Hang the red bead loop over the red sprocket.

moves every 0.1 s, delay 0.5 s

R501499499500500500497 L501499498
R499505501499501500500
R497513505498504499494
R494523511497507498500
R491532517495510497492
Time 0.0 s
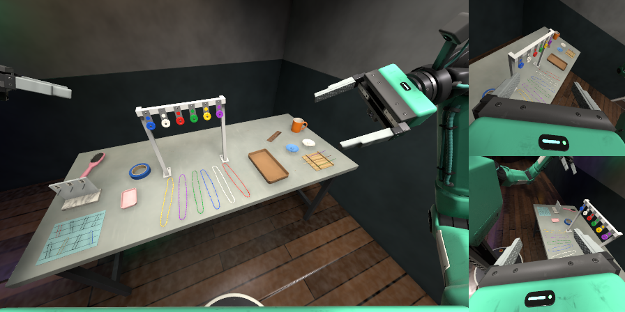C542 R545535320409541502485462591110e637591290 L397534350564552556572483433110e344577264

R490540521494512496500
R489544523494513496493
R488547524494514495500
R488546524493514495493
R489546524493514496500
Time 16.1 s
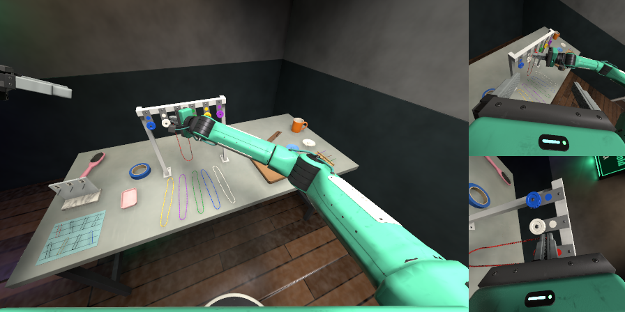C542 R432584404423516561493402516003e558589328 L399538349564552556573483433110e346580262

hold
hold
hold
R502498498
R504498493
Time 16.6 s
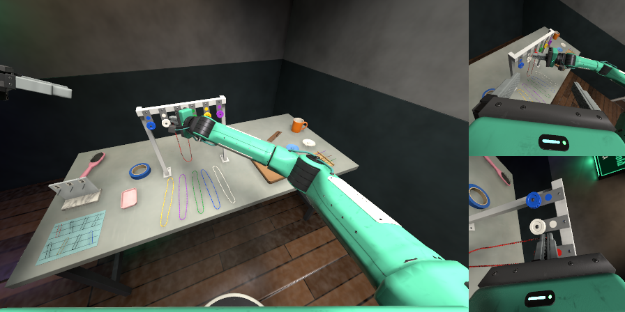C542 R432584404423515561494402516003e557590327 L399538349564552556573483433110e346580262

R507497487500500500509e508501500
R510496482e513504499
R514495479501499500527
R519494477
R524492474500500500535
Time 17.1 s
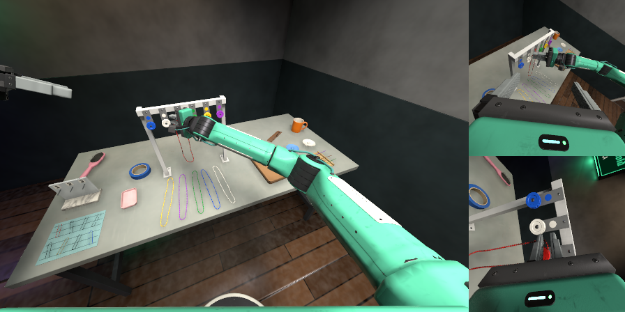C542 R433584403423515561494402516015e558590327 L398538349564552556573483433110e346580262

R527492472
R527492472500500500529
R524492474
R520493478500500500510
R515495484
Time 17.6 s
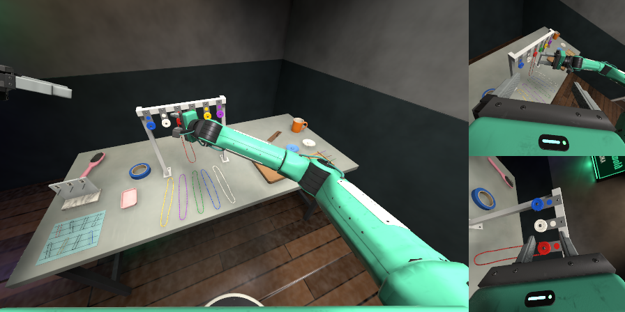C542 R443582390422515561493402516080e569595326 L399538349564552556573483433110e346580262

R511497489
R506497493
hold
hold
hold
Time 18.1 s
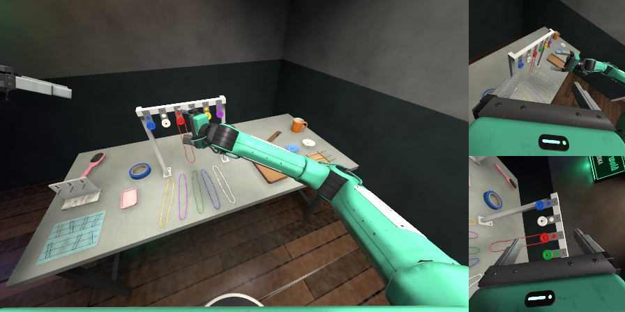C542 R452579380423515562493402516110e581598323 L398538349564552556573483433110e346580262

R501499499
hold
hold
hold
hold
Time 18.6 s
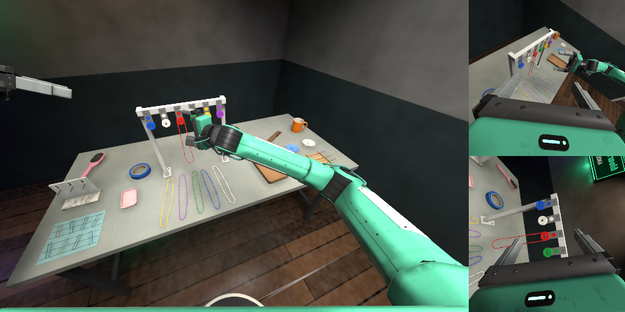C542 R454578379423515561493402516110e583598323 L398538349564552556573483433110e346580262

hold
hold
hold
hold
hold
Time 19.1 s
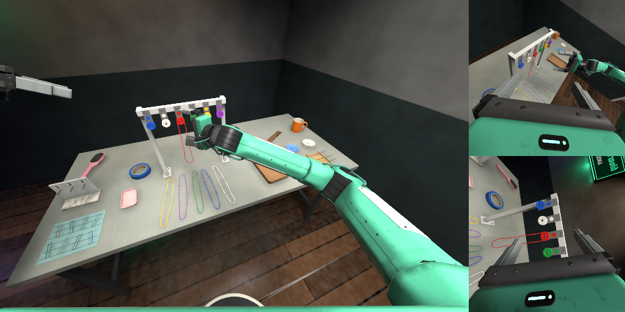C542 R454578379423515561493402516110e583598323 L398538349564552556573483433110e346580262

hold
hold
hold
hold
hold
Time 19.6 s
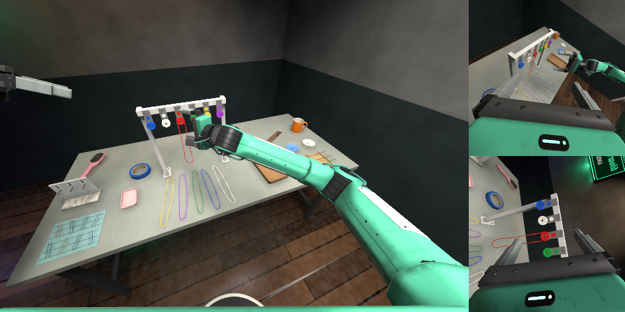C542 R454578379423515561493402516110e583598323 L398538349564552556573483433110e346580262

done
